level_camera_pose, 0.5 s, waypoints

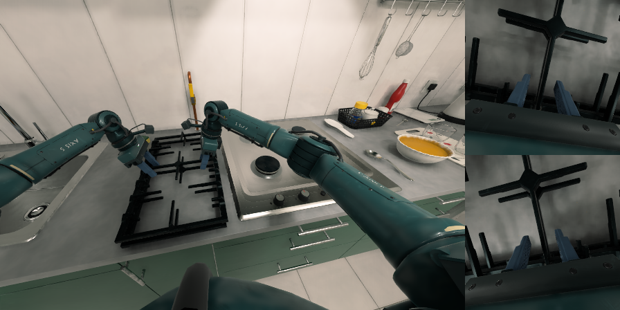R -114 389 456, -31 95 -6, -19 0 98, 44. L -292 396 424, 36 93 7, 18 0 -98, 44. Base. Head -11 38. Camera 452, 0 62 79, 100 0 0
R471597364469595494481500598044 L427599356536593507518500402044 B500500500 E500500

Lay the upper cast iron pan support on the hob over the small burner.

R472597364469595494481500598000 L427599356536593507518500402000
